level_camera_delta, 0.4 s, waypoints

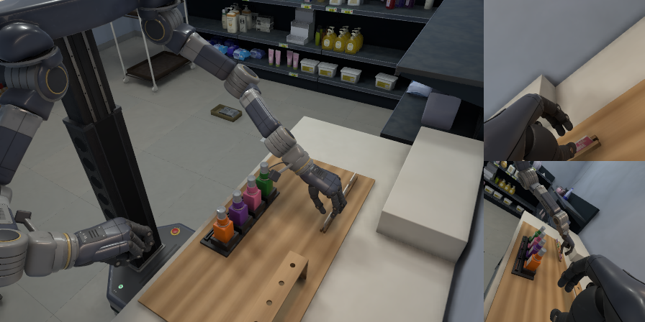R -244 574 434, 27 94 21, 75 -34 56, 33, tips 15 23 124, 23 71 125, 6 71 126, -10 40 66, -21 39 60. L 205 736 678, 22 97 -14, -81 26 53, 16, tips 15 -31 125, 23 -62 125, 6 -62 125, -10 -40 66, -21 -39 60. Base. Camera 803, -3 63 78, 100 5 0

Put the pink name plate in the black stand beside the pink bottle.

R500500500500500500499t500500500i500500500m500500500r500500500l500500500 L499527500500499499490t500494500i500505500m500505500r500500499l501500500 B500500500
